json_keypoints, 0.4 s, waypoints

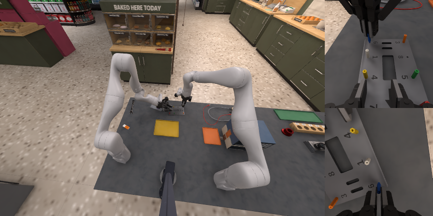R 590 -32 48, 0 1 -100, 99 -15 0, 5. L 544 86 29, 19 -80 -57, -97 -22 -1, 34. Camera -87 17 820, 61 14 -78, 22 -98 0
{"right": {"points": [589.6, -32.8, 167.6, 577.8, -30.3, 47.6, 602.4, -34.0, 47.7]}, "left": {"points": [521.6, 182.5, 96.5, 517.7, 80.1, 28.4, 570.6, 92.3, 28.7]}}

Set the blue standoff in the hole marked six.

{"right": {"points": [588.0, -32.3, 165.6, 578.9, -27.1, 45.7, 596.2, -37.1, 45.6]}, "left": {"points": [518.6, 182.7, 85.2, 514.5, 81.3, 15.7, 567.1, 93.5, 15.8]}}
